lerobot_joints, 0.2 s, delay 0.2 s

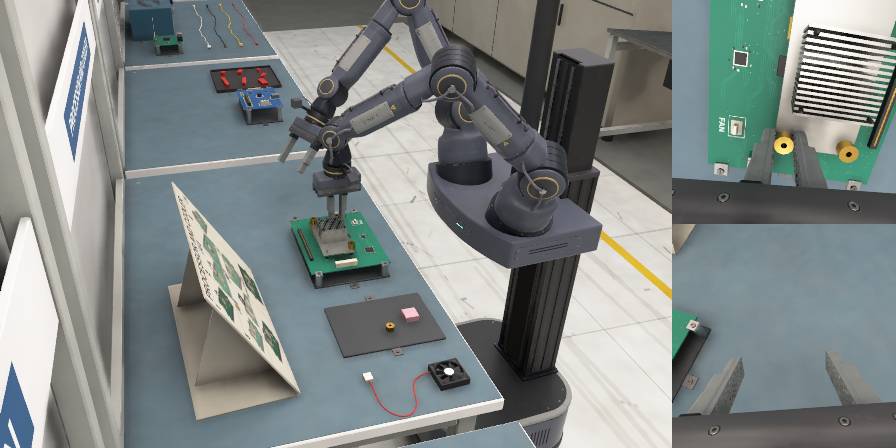R joints 0 24 -12 112 44 10 103, 544 -237 116, 60 22 -77, 34 -94 0, 78. L joints -28 51 -1 84 -20 56 131, 492 -9 67, 0 0 -100, 100 1 0, 17. Torso joints 523. Base. Camera 957 1341 908, -28 -81 -52, -95 32 0
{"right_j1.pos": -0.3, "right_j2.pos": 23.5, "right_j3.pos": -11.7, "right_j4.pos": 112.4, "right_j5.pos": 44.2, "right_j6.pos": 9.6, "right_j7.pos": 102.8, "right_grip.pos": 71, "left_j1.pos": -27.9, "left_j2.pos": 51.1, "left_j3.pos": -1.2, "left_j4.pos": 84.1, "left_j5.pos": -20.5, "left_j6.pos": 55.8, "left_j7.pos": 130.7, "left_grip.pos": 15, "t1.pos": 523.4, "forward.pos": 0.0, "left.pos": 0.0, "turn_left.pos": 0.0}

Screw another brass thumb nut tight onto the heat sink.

{"right_j1.pos": -0.2, "right_j2.pos": 23.5, "right_j3.pos": -11.6, "right_j4.pos": 112.4, "right_j5.pos": 44.3, "right_j6.pos": 9.6, "right_j7.pos": 102.8, "right_grip.pos": 71, "left_j1.pos": -23.3, "left_j2.pos": 51.3, "left_j3.pos": 6.0, "left_j4.pos": 84.1, "left_j5.pos": -26.9, "left_j6.pos": 57.5, "left_j7.pos": 105.5, "left_grip.pos": 0, "t1.pos": 523.7, "forward.pos": -0.1, "left.pos": 0.1, "turn_left.pos": 0.0}
